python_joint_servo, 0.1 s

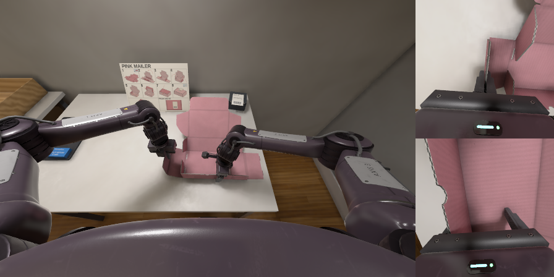R joints 64 30 -95 97 -65 -22 62, 404 -52 15, 3 15 -99, 100 -4 3, 90. L joints 77 45 -97 99 -76 -12 142, 452 199 79, 0 1 -100, -3 -100 -1, 2. Torso joints 767. Base. Head 0 54. Camera 125 0 688, 58 0 -81, 0 -100 0
right.servo_j([1.115, 0.532, -1.654, 1.693, -1.132, -0.385, 1.089])
right.gripper.move(0.090)
left.servo_j([1.350, 0.779, -1.693, 1.721, -1.325, -0.209, 2.470])
left.gripper.move(0.002)
torso.move(0.767)
base.move(0.000, 0.000, 0.000)
head.move(0.000, 0.948)

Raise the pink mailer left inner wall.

right.servo_j([1.100, 0.521, -1.661, 1.654, -1.120, -0.356, 1.062])
left.servo_j([1.456, 0.696, -1.778, 1.736, -1.373, -0.176, 2.582])
left.gripper.move(0.000)
